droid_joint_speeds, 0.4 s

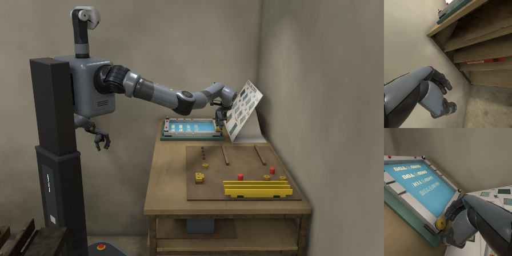R joints 47 51 -38 69 88 -62 -40, 686 -290 962, 0 0 -100, 61 79 0, 38, tips 17 19 124, 26 74 124, 6 74 125, -13 40 66. L joints 21 85 -100 125 -37 -50 124, 290 262 788, 1 0 -100, -100 0 -1, 30, tips 17 -24 124, 26 -70 125, 6 -70 125, -13 -41 66. Torso joints 735. Base. Camera -865 -1546 1597, 69 65 -31, 69 -72 1

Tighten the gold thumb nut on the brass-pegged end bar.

[0.32, -0.27, 0.02, -0.67, 0.27, -0.57, -1.09, 0.60, 0.000, 0.000, 0.000, 0.000, 0.000, 0.000, 0.000, 0.000, 0.000, 0.000, 0.000, 0.000, 0.00, 0.00, 0.00, 0.01, 0.00, -0.01, 0.00, 0.69, 0.000, 0.000, 0.000, 0.000, 0.000, 0.000, 0.000, 0.000, 0.000, 0.000, 0.000, 0.000, 0.000, 0.000, 0.000, 0.002]
